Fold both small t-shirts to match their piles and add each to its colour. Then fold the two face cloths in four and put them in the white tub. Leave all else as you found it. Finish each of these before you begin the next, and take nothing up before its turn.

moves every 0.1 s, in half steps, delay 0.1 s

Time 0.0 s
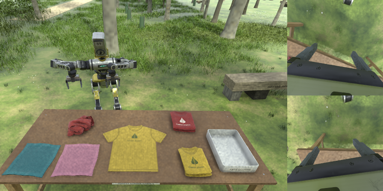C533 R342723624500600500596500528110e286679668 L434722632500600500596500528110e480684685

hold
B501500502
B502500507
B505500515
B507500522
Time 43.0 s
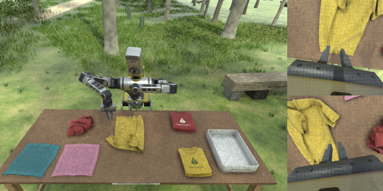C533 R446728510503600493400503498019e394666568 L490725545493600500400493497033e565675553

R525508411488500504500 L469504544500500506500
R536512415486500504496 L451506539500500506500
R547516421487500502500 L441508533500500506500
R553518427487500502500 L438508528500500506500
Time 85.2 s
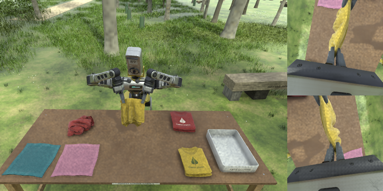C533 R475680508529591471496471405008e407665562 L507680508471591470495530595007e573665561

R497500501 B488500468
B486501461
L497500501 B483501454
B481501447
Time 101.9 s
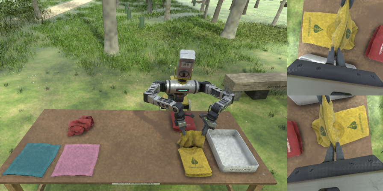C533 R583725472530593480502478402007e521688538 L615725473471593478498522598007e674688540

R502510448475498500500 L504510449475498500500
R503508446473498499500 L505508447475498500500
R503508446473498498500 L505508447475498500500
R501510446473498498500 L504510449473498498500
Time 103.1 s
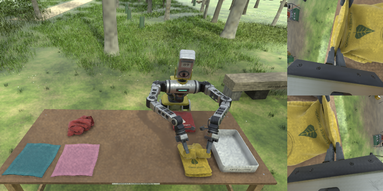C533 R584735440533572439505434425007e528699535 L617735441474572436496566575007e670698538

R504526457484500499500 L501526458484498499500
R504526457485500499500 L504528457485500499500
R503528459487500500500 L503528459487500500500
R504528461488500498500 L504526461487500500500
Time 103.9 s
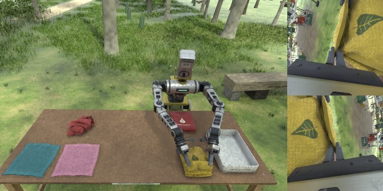C533 R585745426534562429504424435007e543708533 L618745428475562426497576565007e658707536

hold
hold
hold
hold
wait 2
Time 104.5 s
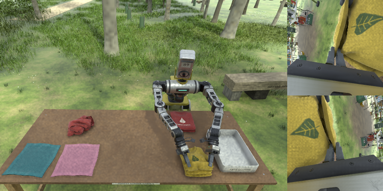C533 R585745426533562429503424436007e543708533 L618745428475562425497576564007e658707536

R499496496497500501509 L501496496497498501510
R501490490496500501530 L501490492496500501531
R501480485487498500500 L502480486487500500500
R499468483481498500507 L503468484482500498507
R490454491484500499500 L509454490484500499500
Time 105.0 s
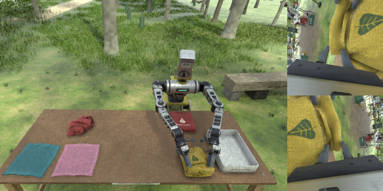C533 R585741423533556424504419442044e543707533 L619741425475556421497581558044e659706536

R488442504490502499504 L513442504489500501504
R483440520500502500500 L515438520500502500500
R483444532510502501504 L515444532510502501503
R481450544516502501500 L515450543516502501500
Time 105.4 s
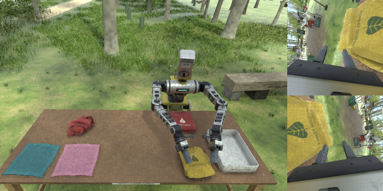C533 R582729427532555423503418443052e532700534 L622729429475555420497582557051e668700537

R481458551519502500503 L515458549519504500504
R479464556521502501500 L516464554521504501500
R480468561523502501500 L517468558523502501500
R481472563525500500500 L517472563525502502500
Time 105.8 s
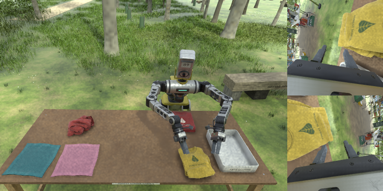C533 R578721437531564430502426433055e522693537 L625721438473564428498574567055e677693540

R481478565527500501504 L514478566527502501504
R480482567527500501500 L514482568527500501500
R481482570527500501500 L513484570529500501500
R483488570529500501500 L515488570529500501500
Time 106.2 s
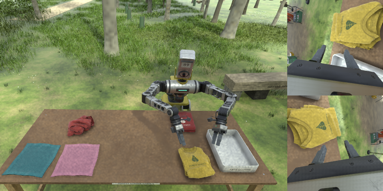C533 R574717451531576443502440420059e515688540 L628716452472576442498560580059e683688544

R484492568528500503500 L511492569527500501500
R488496555523500501500 L508496558523500501500
R491498539516500501500e489486509 L506498540516500501500
R496502520510500501500 L502502520
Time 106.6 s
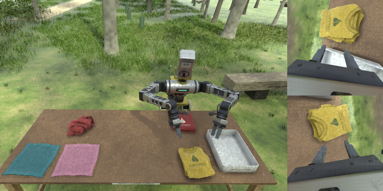C533 R571715465530586459503456410059e511685542 L631715466472586457497544590059e687686546

R498500506
L500502500
hold
R503502499500500500492 L499502497500502500492
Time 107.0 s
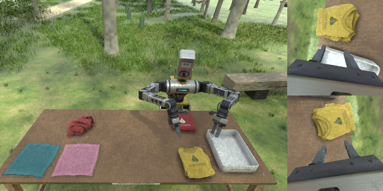C533 R571715466530587460502458409059e511684543 L631715467472586458497543590059e688686546

R509506486496500499500 L492506485498500499500
R519512468492498499484 L487512470494498500484
R528522452488496498500 L479520455490498499500
R536528442485496499486 L474528445485498499487
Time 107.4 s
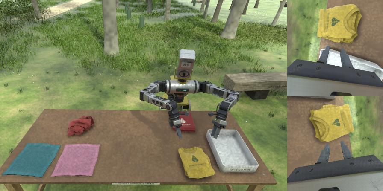C533 R575718458531584455504452412023e515686540 L627718460472584453497548588023e684687544

R537536438484498499500 L471536442484496499500
R536540440484498499490 L473540443484496499490
R531544443484496499500 L476544444485498499500
R527548444485496499496 L478548446485498499495
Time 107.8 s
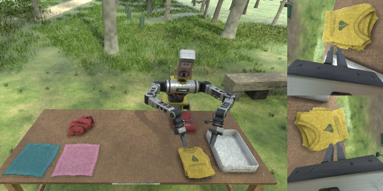C533 R582726447532579448505443418012e525692536 L622726449474579445496556583012e675692540

R524552447486498498500 L481554449485496499500
R523556451486498498495 L482556452487496500495
R517560455488498498500 L487560456490498499500
R515560461490498499500 L489562463490498499500
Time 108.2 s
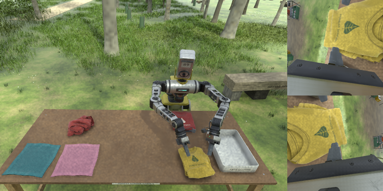C533 R586738436534573442506436423000e536700534 L618738439475574438494563577000e666699537

R509550471492498499500 L492552472492498499500
R506536481 L495536482494498500500
R501518490 L499516491
hold
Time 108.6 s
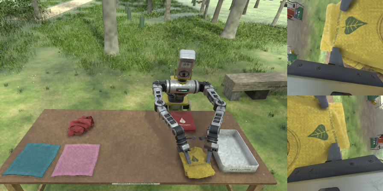C533 R587746432535571439506433426000e544705533 L617746435476571434494567574000e661705536

L500500500
hold
R500500500
hold
R500504500 L500504500
R500510500498500499500 L500510500
R500514500 L500514500
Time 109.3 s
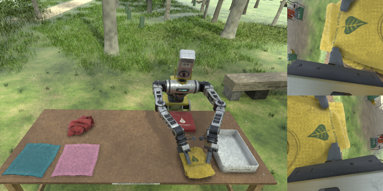C533 R587746432535571439506433426000e543706533 L617747435476571434493567574000e661705536

R498514499499500502500 L498512499
R500512500 L498512499
R500514500 L500514500
R500502500 L500502500
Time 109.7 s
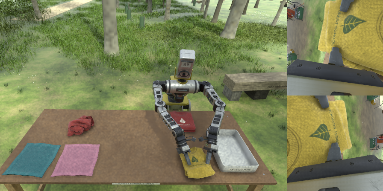C533 R587748432535571438507432427000e543707533 L617748435476571434493567574000e661706536

hold
hold
hold
hold
hold
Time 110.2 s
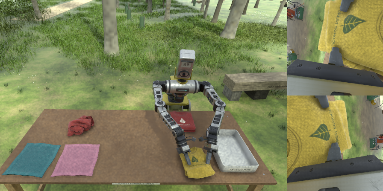C533 R587748432535571438507433426000e543707533 L617748435476571434493567574000e661706536

hold
R500508500 L500506500
R500512500 L500510500
R499512504 L499510502501500498500
R499512508 L500510506
R498512512 L499510510
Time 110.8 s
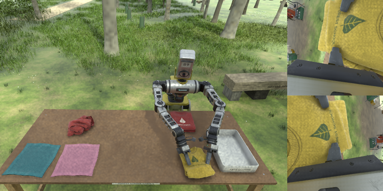C533 R587748432535570438507432427000e541707533 L617748435477571433494567574000e662706536

R499512516 L498510512
R499512516 L500510513
R499512516 L500510513
hold
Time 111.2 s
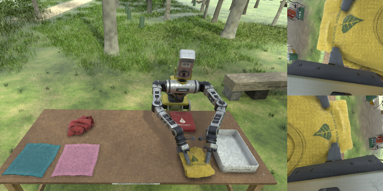C533 R587748435535570437507432427000e535706534 L617748437477571433494568573000e665705537

hold
hold
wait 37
R501512509 L500510506
R502512513 L499510510
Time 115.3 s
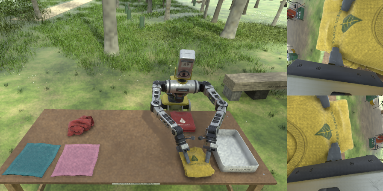C533 R587748436535570437507432427000e534706534 L617748438477571433494568573000e666705537

R501512515 L498508512
R501512515 L501508511
R501512515 L501510511
R501512517 L501510511
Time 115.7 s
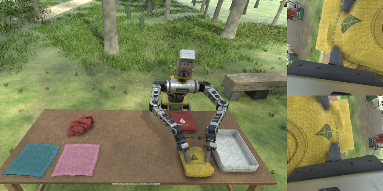C533 R587748438535570437506432427000e531706534 L617748439477571433494567574000e668705537

R501512517 L500508513
R501512515 L500508513
hold
hold
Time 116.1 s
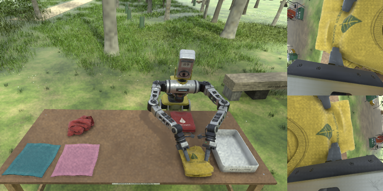C533 R587748440535570437507432427000e528705534 L617748441477571433494567574000e670704538

hold
hold
R501494504 L501492503
R499474504 L501472503
R494450504504500499500 L505448504502500501500
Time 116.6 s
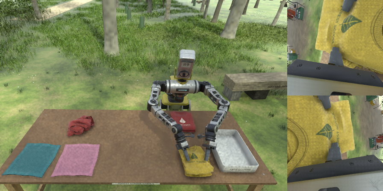C533 R587747440535571438507432427000e528704535 L617747442477571434494567574000e670703538

R489432507506500500510 L510432508504500501510
R481434519512502502509 L518434521510502501509
R475442532518504502514 L524442537518502502507
R469450543523504501500 L529450547523502501500
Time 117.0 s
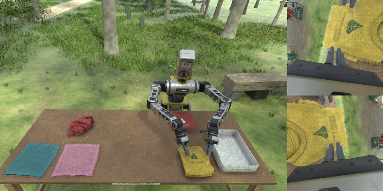C533 R584734443534575443506437422009e526696535 L620734445476574438494563578010e674696539

R467456548527502502508 L529456554525504502515
R465464554527502502500 L529464560525504502500
R466466558525504502507 L529466564525504502522
R467468563523504501500 L527468566525502502500
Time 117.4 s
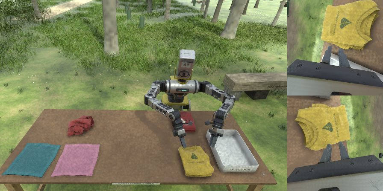C533 R577725454532584456505453412032e520690538 L626725457474584452495548587032e681690542

R469470563523502501506 L527472566523502501506
R470476566523502501500 L524474567521502501500
R469478568521502501505 L522478566521502501505
R471480570518502502500 L520480568519502500500
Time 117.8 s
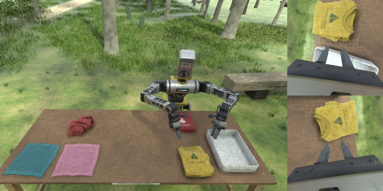C533 R570719470530591471503469405043e511686542 L632718472472591468497532595043e688687546

R472484571518502502505 L520486568518502502505
R474488572516500501500 L519488569516502501500
R475492570515500501500 L518492567516500501500
R479494556513500500500e467492523 L514494553513500500500
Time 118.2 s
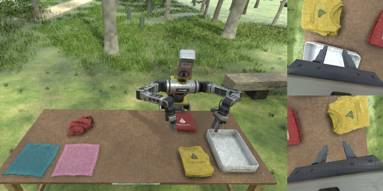C533 R565716483530594481503479402048e503685547 L636716485471593478497522598048e696686551

R487498540511500499500 L509498537508502501500
R496500520 L505500518504502499500
R498502506502500501503 L500502506503500499503
hold
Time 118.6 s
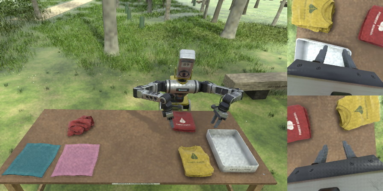C533 R563715490530594486502484401048e500684549 L638715492471594483498517599049e698686553

hold
hold
hold
B496500500
B484500500
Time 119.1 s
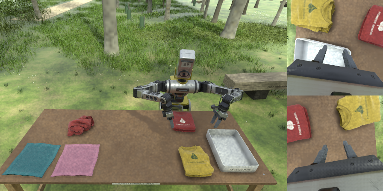C533 R563715490530595486503485401051e500684550 L638715492472595484498516599051e698686553

B471500500
B466500500
B474500500
B489500501
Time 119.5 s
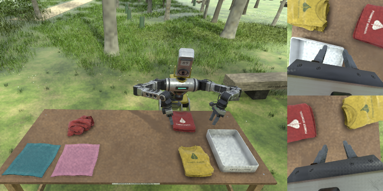C533 R563715502530594486503484401051e500684562 L637715504472594483498517599051e698686565

B498500506
B499500513
B496500522
R501498503 L501498503 B492500530
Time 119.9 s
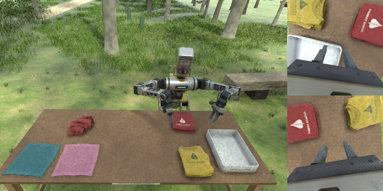C533 R566715503530594487505485401051e502684560 L641715507472595483495516599051e700686570

R502500501 L502500501 B489500538
B487499545
R502500501 L502500501 B486499552
B485499558
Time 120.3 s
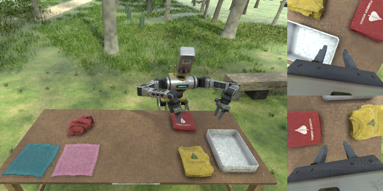C533 R581715505531595490517485403051e512684553 L655715517474594480484516597051e707686590

L502500501 B483499564
B481499569
B480499574
R502498501 B479499577
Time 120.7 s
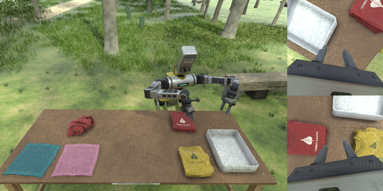C533 R609715513533595498538485409051e529684545 L679715542479594474462517591051e713686620

B478498580
L499500502 B478498583
B478498585
L502500501 B478498585
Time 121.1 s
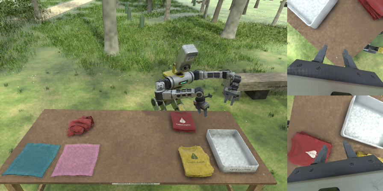C533 R634715527532595505556485419051e552684541 L695715569485594471444517581051e711686658

B477498584
B477498584
B478499582
B479499580
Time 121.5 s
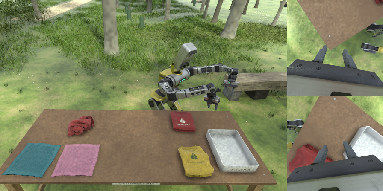C533 R660715552530595513577485438051e575684542 L708715610494594468424517562051e700686696

B480499576
B480498573
B482499568
L499500497 B483499562
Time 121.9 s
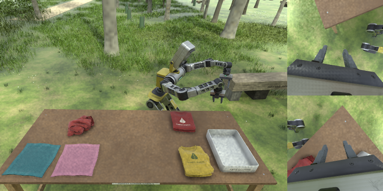C533 R676715576526595519588485456051e594684548 L709715643501594467412517544051e684686725

B485499556
R499502497 B486499550
B489500543
B491500536
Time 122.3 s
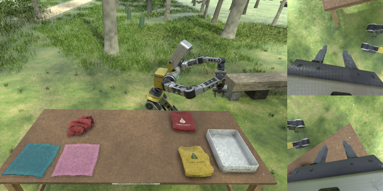C533 R682715592523595523594485468051e607684554 L706715663506594468407517532051e668686743

B493500528
L501500498 B494500520
B496500512
R499500497 L501500498 B498500504
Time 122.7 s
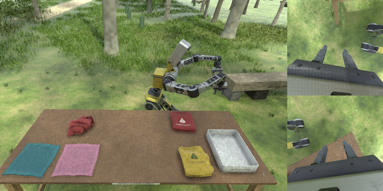C533 R685715602521595525596485476051e612684557 L704715675508594468404517524051e661686749

B494500500
B484500499
B472500500
B462500500
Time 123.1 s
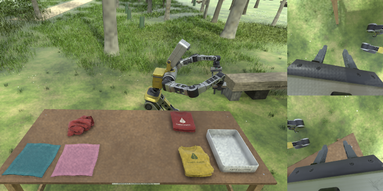C533 R681716603521595525596485476051e605684559 L700716676508595468404516524051e655686751

L498500499 B454500500
B447500500
B440500500
B435500500
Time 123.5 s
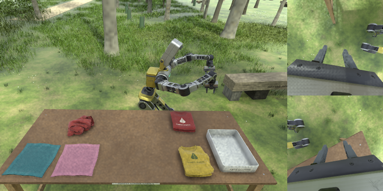C533 R661716608521595525596485476051e584684564 L680716681508595468404516524051e634686756

B432500500
B431500500
B431500500
B433500500
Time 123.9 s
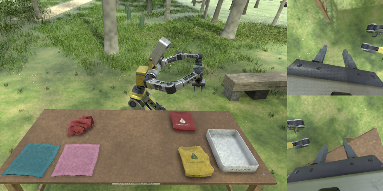C533 R633715615521594525596485476051e556684571 L651715688508594468404516524051e605686763

B436500500
B441500500
B448500500
B456500500
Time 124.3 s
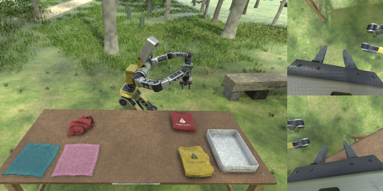C533 R607715622522594525596484476051e531684578 L625715695508594468404517524051e581686770

B464500500
B473500500
B484500500
hold
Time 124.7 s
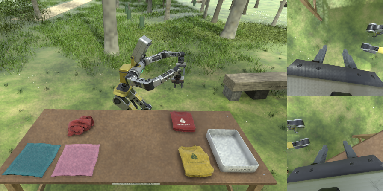C533 R593715626522594525596484476051e519684581 L612715698508594468404517524051e569686773

B500500495
B502500488
B502500480
B502500472
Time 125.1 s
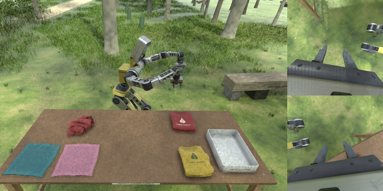C533 R591715623522594524595484474051e516684579 L612715695508594468405517527051e572686770

L501500498 B502500463
R499500497 B503499456
R499500497500502500500 L499500497 B504499450
B504500443
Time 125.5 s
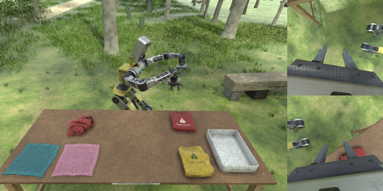C533 R584715609525594521592484463051e502684574 L612715679504594467409516537051e582686756

B505500437
B505500432
R499500497 L501500498 B506499428
B506499423
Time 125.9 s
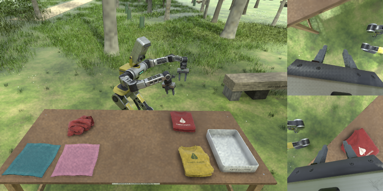C533 R565715587529595515581484443051e480684571 L608715649497595468419516556051e594686733

B506500420
B506500418
B507500416
B507499415
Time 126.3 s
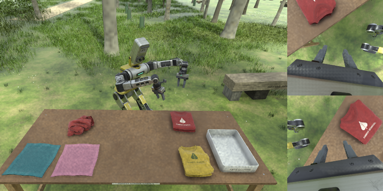C533 R539715568532594508565484426051e453684573 L596715617489595469435516574051e603686703

B507499415
L498498499 B507499416
B507500418
L500500500 B506500420
